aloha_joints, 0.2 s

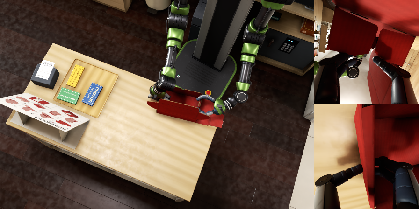R joints -21 20 63 -28 -80 -80, 572 -56 793, 3 25 -97, -30 93 23, 7, tips 0 -14 125, 12 10 128, -12 10 128. L joints 21 -7 75 91 -46 165, 497 146 849, 36 -92 -18, 90 39 -19, 37, tips 0 23 144, 12 -31 146, -12 -31 146. Torso joints 703. Base. Camera 1128 228 2548, -28 -16 -95, -52 85 1
[0.358, -0.126, 1.303, 1.580, -0.806, 2.878, 0.29, 0.000, 0.023, 0.144, 0.012, -0.031, 0.146, -0.012, -0.031, 0.146, -0.362, 0.344, 1.101, -0.482, -1.403, -1.402, 0.06, 0.000, -0.014, 0.125, 0.012, 0.010, 0.128, -0.012, 0.010, 0.128, 0.703, 0.000, 0.000, 0.000]

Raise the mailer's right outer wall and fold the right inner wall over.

[0.357, -0.120, 1.284, 1.587, -0.803, 2.864, 0.36, 0.000, 0.032, 0.146, 0.012, -0.030, 0.146, -0.012, -0.030, 0.146, -0.448, 0.383, 0.993, -0.676, -1.442, -1.257, 0.00, 0.000, -0.007, 0.121, 0.012, 0.003, 0.125, -0.012, 0.000, 0.123, 0.702, 0.000, 0.000, 0.000]
